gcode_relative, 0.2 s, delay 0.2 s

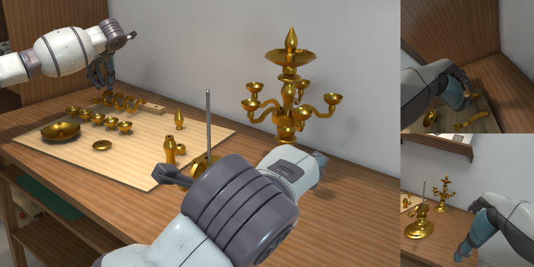R 603 -497 277, 29 43 -86, 88 23 41, 119, tips 21 -14 152, 30 130 154, 6 130 155. L 763 706 84, 13 9 -99, 41 -91 -3, 26, tips 22 -34 153, 34 -81 154, 9 -81 154. Base. Camera 236 -939 664, 44 79 -42, 86 -50 -3

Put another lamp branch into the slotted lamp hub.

T2 G91 G1 X2.2 Y-1.7 Z-9.5 A0.0 B0.0 C0.0 S21.4
T2 M100 (thumb) -0.1 -3.1 0.0
T2 M100 (index) 0.0 1.5 0.0
T2 M100 (middle) 0.0 1.5 0.0
